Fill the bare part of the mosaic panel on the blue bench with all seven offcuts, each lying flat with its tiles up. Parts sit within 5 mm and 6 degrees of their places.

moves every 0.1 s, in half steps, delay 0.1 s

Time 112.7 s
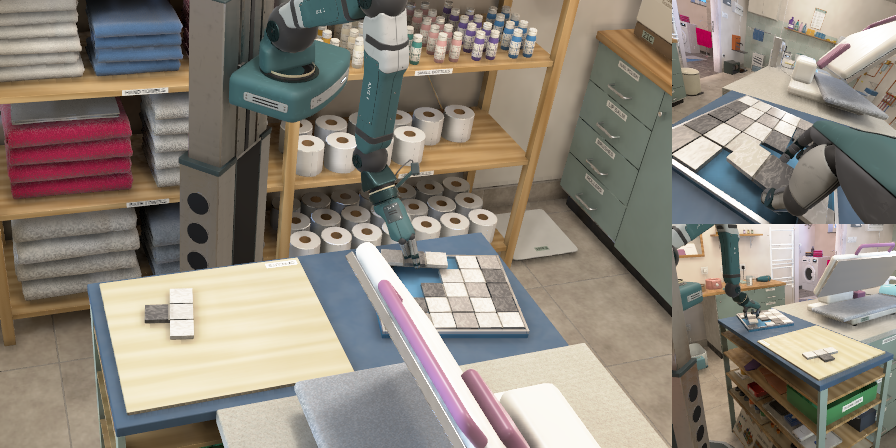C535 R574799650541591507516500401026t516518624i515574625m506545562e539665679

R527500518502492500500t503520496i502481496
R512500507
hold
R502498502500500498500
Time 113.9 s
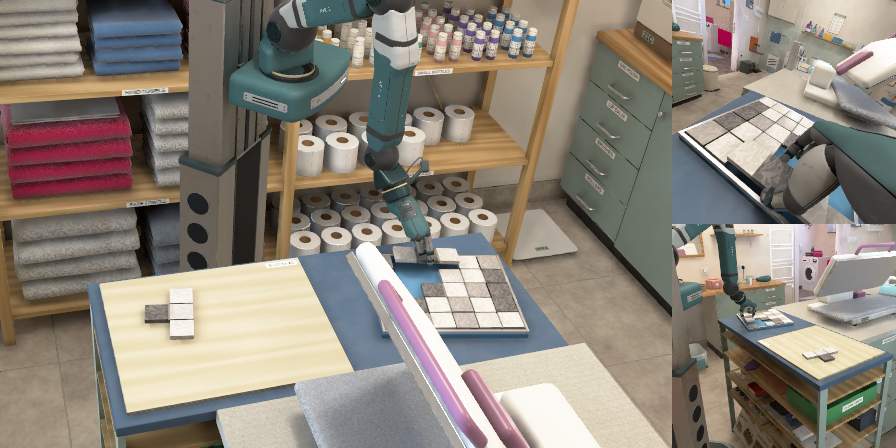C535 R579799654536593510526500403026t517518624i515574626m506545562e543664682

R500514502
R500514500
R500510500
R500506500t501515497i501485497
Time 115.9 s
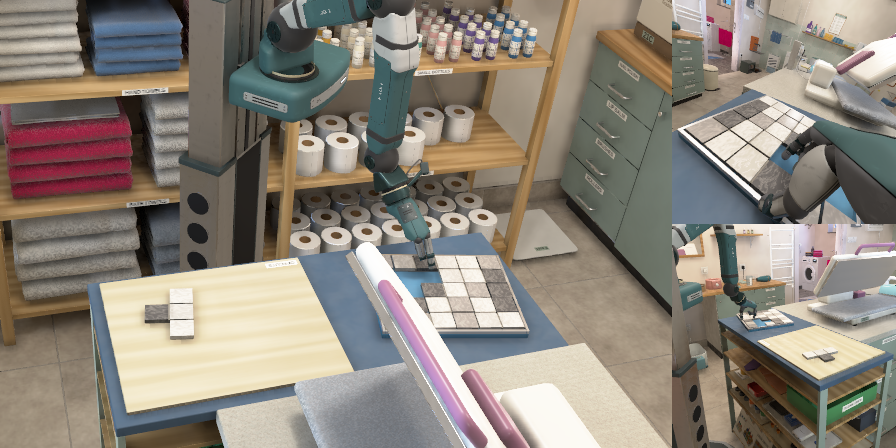C535 R579800653536593510526500403038t515511624i515584626m506544574e543665682

R467480452490502505500
R454476435484504505500
R441472426478504505500
R431472426472504506500
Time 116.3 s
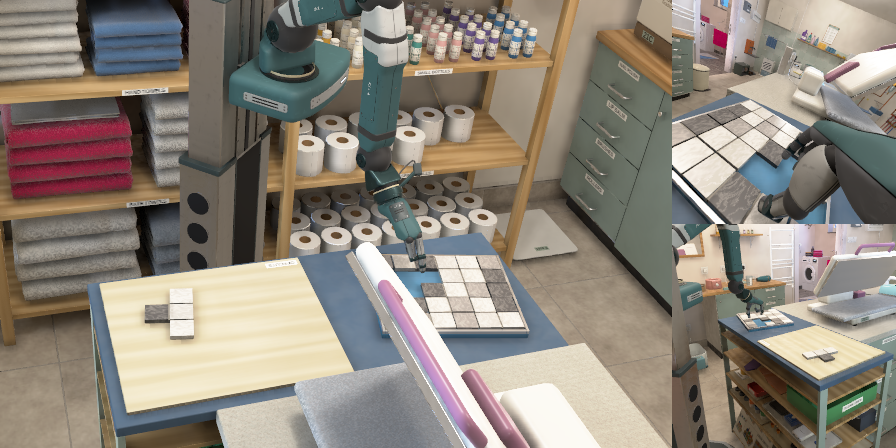C535 R571795642533594500524492403039t515510624i515584626m506544574e537662680

R427474427470506504500
R423478429470508504500
R419482431472510506500
R414484435474512506500
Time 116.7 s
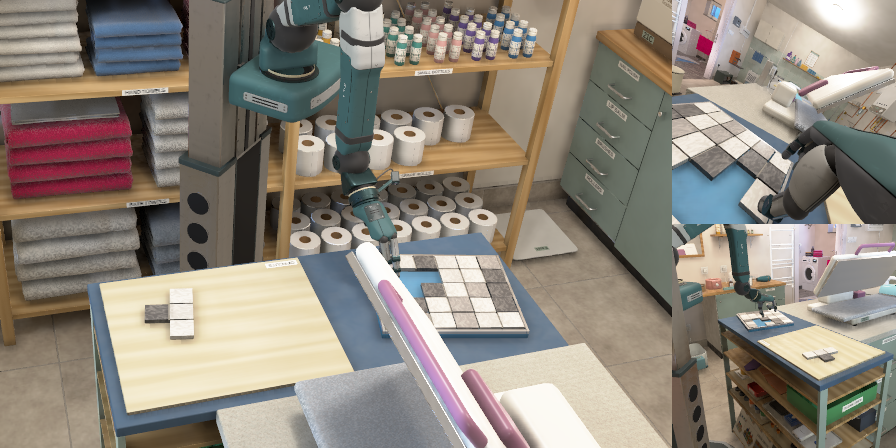C535 R555790626529593479520472406039t515510624i515584626m506544574e527662674

R410486438476514508500
R406490442480516507500
R404494444485516509500
R400498448491518511500
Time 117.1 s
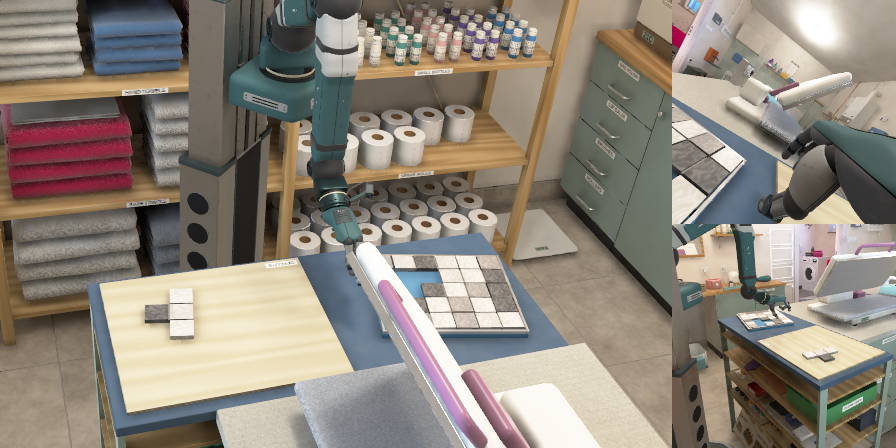C535 R536787612521590461512458410039t515510624i515584626m506544574e516664668

R397500451497518510500
R393502455503518510500
R389504459507518512500
R387508463513518511500
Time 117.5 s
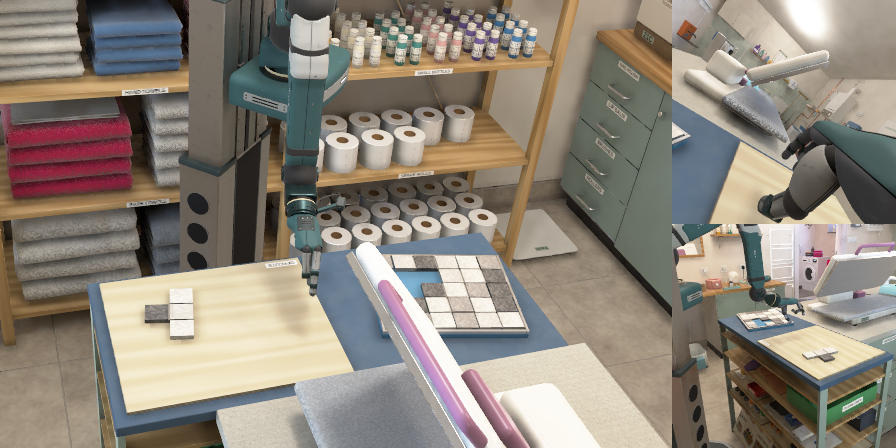C535 R516787602510590458505457410039t515510624i515584626m506544574e504665665

R386512467517518511500
R382516471521516511500
R380518478525516510500
R377522484527514510500
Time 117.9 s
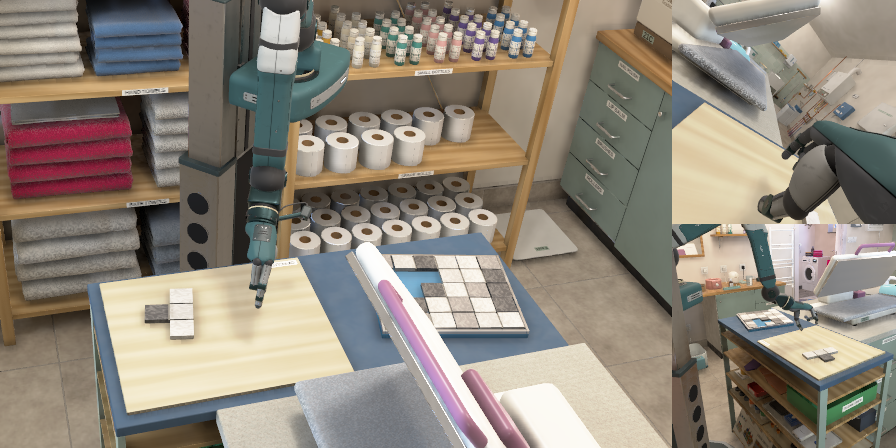C535 R492790595498595469496469405039t515510624i515584626m506544574e492664664

R375524488527512510500
R373526492527510508500
R374528498525508508500
R382528506521506509500
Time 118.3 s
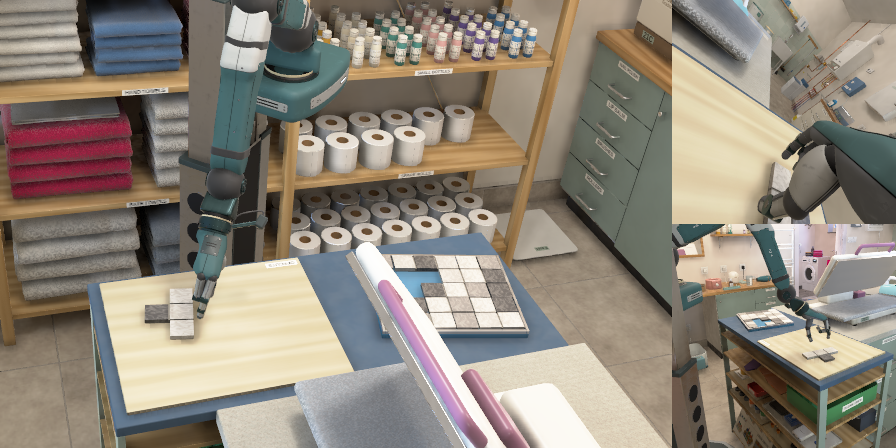C535 R462796593489599492488490401039t515510624i515584626m506544574e479667664

R394524509516504507500
R424516509510504505500
R458508507
R482502505
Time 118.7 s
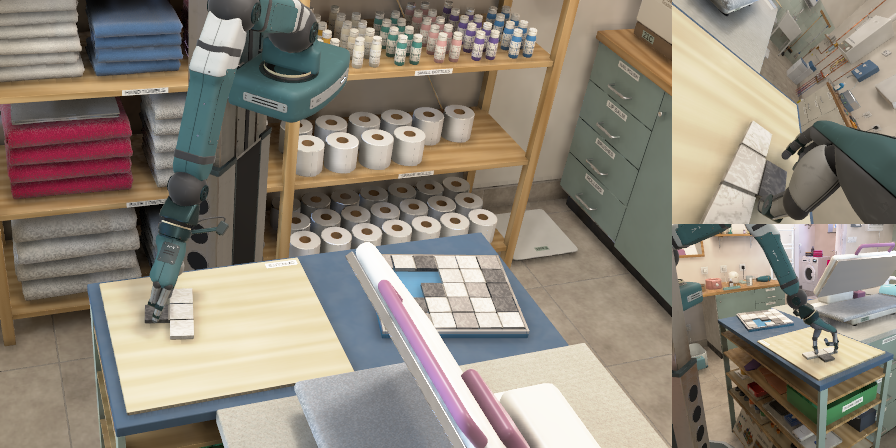C535 R443801595484599503485500401039t515510624i515584626m506544574e468672664

hold
hold
hold
R500504500
R500508498
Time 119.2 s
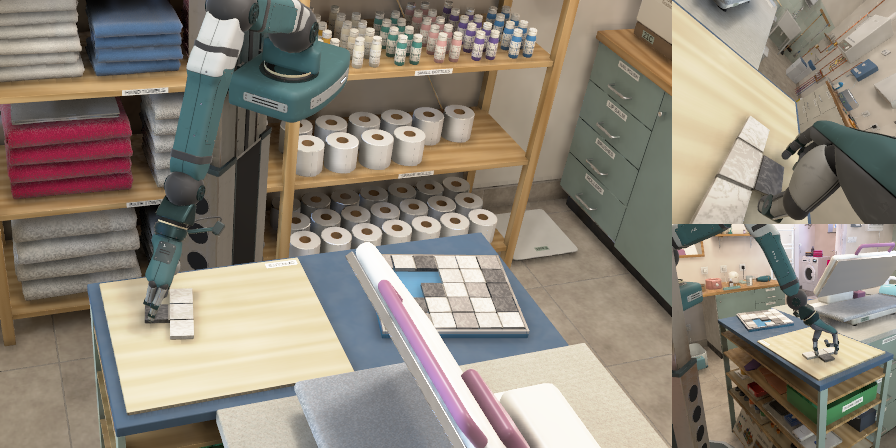C535 R442801595484599503484500401039t515510624i515584626m506544574e467673665

R500516498500500500500
R500520500t500503500i500497500
R500516500t500508500i500494500
R500510500t500506500i500496500
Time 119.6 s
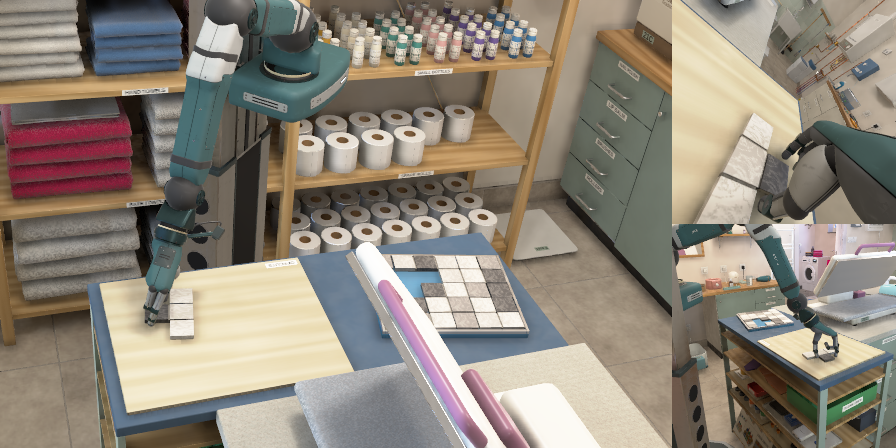C535 R442804595484599503484500401039t515510624i515584626m506544574e467675664

Rt500511500i500488500
R500504502t500501500i500496500
Rt501509499i501489499m500500499
Rt502518497i503480496m500500497
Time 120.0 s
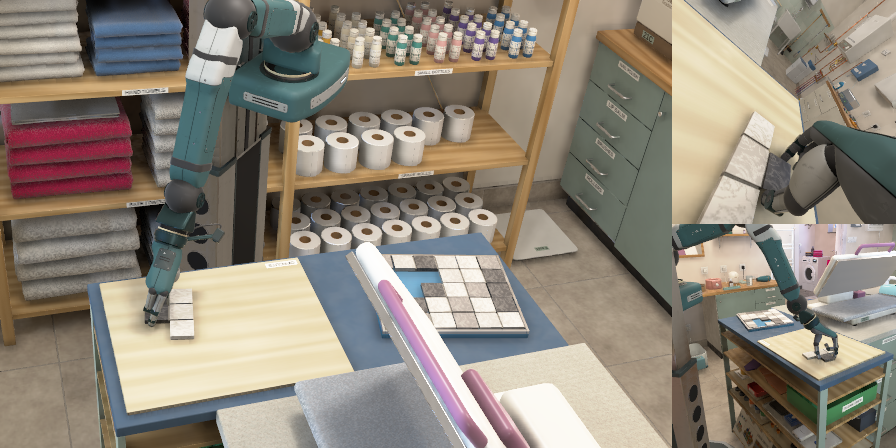C535 R441805595484599502484499401030t515516624i515578626m506544574e467676663

Rt502528493i503472492
Ri503473493m500500497
R502504502502496504500t503529492i503471492m500500497
R502504500503488508500m500500497
R504504496501476518500m500500497
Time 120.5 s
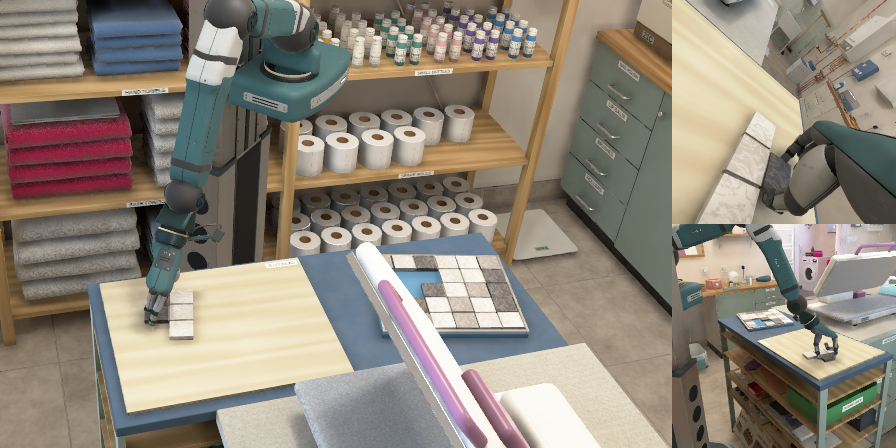C535 R442805595483598502486500401026t515519624i515576625m506544570e467676663

R507506492500464528500i504471492m500500497
R509506489498458534500
R509508489496460536500t499529492m500500497
R510506493492464535500
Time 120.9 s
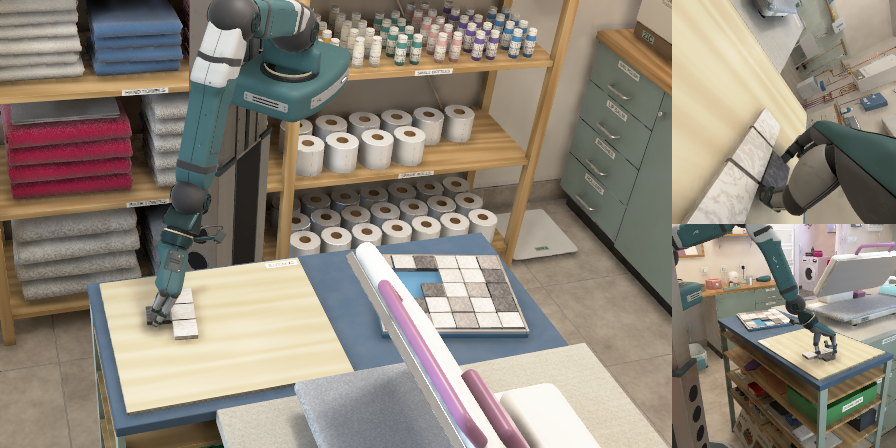C535 R442805594465594497509500400026t519519624i515575625m506544566e468677662

R510506495492470531500
R508504495493480520500t497528492m500501498
R506500498497490510500t498521495i502479495
Rt500507499i501493499m500501500
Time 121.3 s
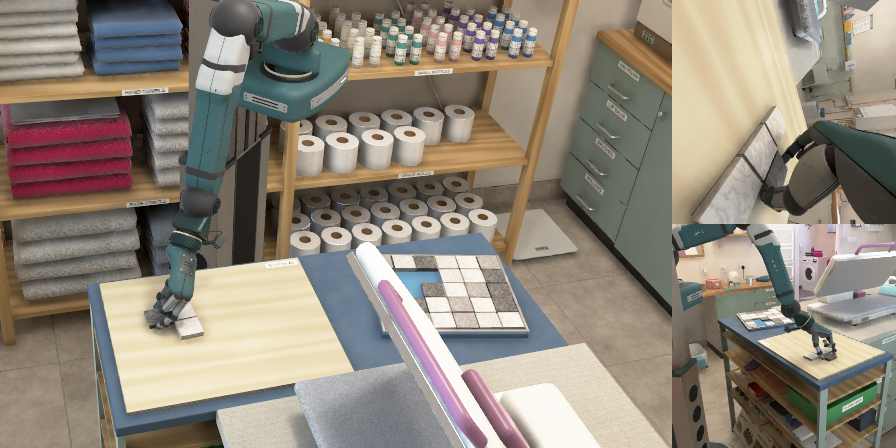C535 R443805592449585485529501404025t518519624i515575625m507544564e470678661

Rt501499500i500501500m500499501
Rt501497500i501503500
Rt501495500i500505500
Rt499494500i500506500m500499505
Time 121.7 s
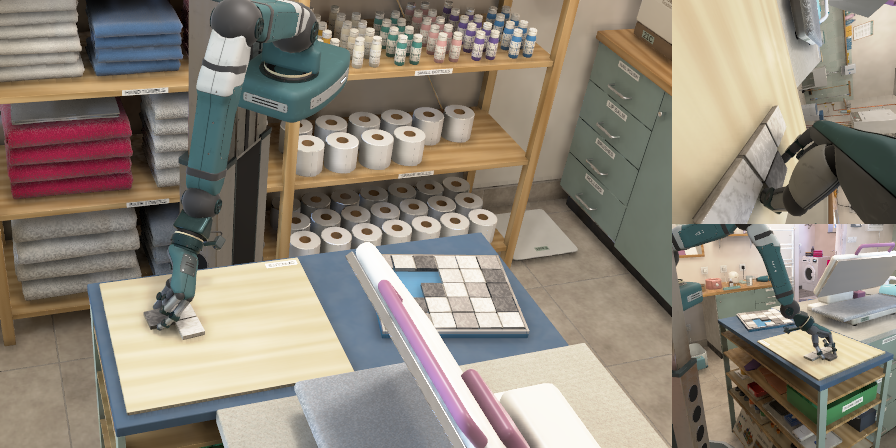C535 R443805592447583483531500405029t517517624i515577625m507544564e470679661

Rt498495500i500503500m500500506
Rt498498500m500500506
Rt498496500i500503500m500500506
R500492500t499497500i500503500
